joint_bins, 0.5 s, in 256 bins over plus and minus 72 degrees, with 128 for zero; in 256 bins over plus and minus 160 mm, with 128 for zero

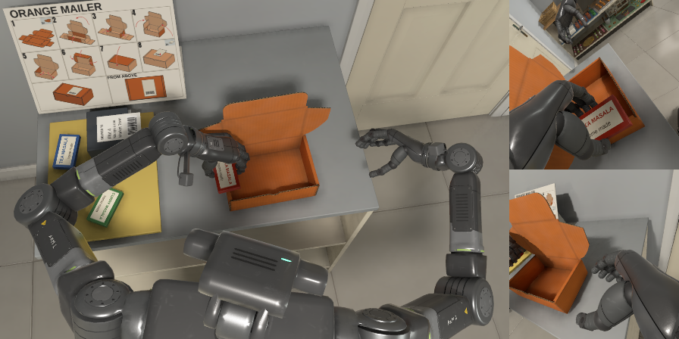R joints 31 45 -13 81 102 -76 -1, 486 -266 946, -29 73 -62, 93 36 0, 70, tips 15 4 124, 21 90 125, 4 89 125, -13 90 122, -28 92 108. L joints 55 42 -56 110 80 -68 -16, 419 77 935, -2 -6 -100, -30 95 -5, 50, tips 15 -12 124, 21 -77 125, 4 -77 125, -13 -77 121, -28 -90 109. Torso joints 314. Base. Camera -80 -13 2048, 42 2 -91, 10 -100 2

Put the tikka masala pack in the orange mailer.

128 128 128 128 128 128 128 187 128 128 128 128 128 128 128 128 128 128 128 128 128 128 128 139 89 117 92 114 127 132 95 128 128 128 128 128 128 128 128 128 128 128 128 128 128 128 128 128 128 128
